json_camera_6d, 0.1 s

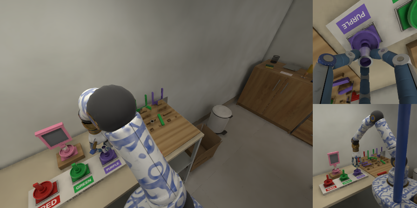R -275 231 707, 0 76 65, -91 -27 32, 21, tips 0 -18 146, 17 10 146, -16 9 146. Base. Camera 1618, 0 -76 -65
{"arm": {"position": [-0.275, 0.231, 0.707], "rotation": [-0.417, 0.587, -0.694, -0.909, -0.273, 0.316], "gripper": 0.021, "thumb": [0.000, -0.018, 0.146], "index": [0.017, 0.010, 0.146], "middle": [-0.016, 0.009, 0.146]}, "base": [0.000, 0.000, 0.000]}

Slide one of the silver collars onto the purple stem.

{"arm": {"position": [-0.275, 0.243, 0.717], "rotation": [-0.417, 0.587, -0.694, -0.909, -0.274, 0.315], "gripper": 0.007, "thumb": [0.000, -0.011, 0.142], "index": [0.007, 0.004, 0.141], "middle": [-0.008, 0.003, 0.142]}, "base": [0.000, 0.000, 0.000]}
